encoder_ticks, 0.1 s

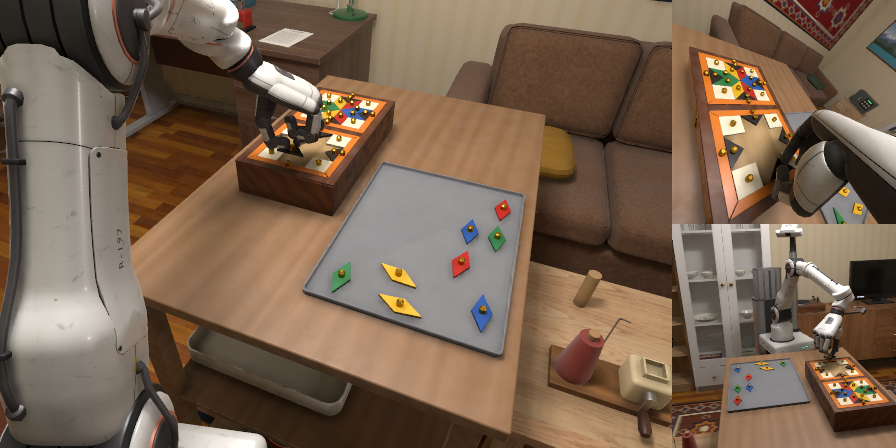R joints -7 25 87 -61 75 68, 709 -40 110, -1 -1 -100, 42 -91 0, 0, tips 25 52 155, 26 79 157, 9 62 100, -14 57 89, -30 56 81. Torso joints 342. Base. Camera -87 -218 578, 77 8 -63, 13 -99 3
1965,2327,3033,1352,2896,2824,0,25,52,155,26,79,157,9,62,100,-14,57,89,-30,56,81,342,0,0,2048

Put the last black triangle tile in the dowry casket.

1966,2324,3044,1354,2879,2833,0,24,55,154,26,78,156,9,61,101,-14,58,89,-29,56,80,342,0,0,2048
